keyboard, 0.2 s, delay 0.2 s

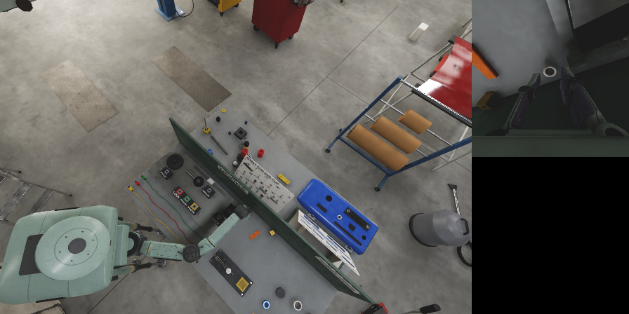R 153 1518 212, 24 97 10, -38 0 93, 37. Base. Camera 1581, 4 92 39, 100 -5 0

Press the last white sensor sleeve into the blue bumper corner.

> d3 f12 w1
